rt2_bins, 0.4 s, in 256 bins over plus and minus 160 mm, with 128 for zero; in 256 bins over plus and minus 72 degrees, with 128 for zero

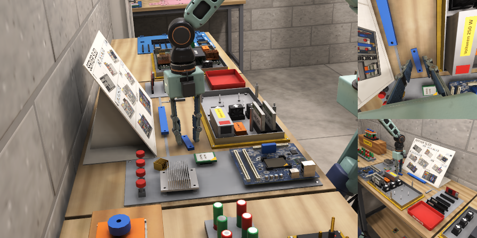R 544 -52 25, 0 1 -100, -99 -14 0, 36. Base. Camera 643 953 511, -7 -91 -40, -99 10 -6

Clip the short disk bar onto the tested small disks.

0 128 128 126 128 128 129 237 128 128 128
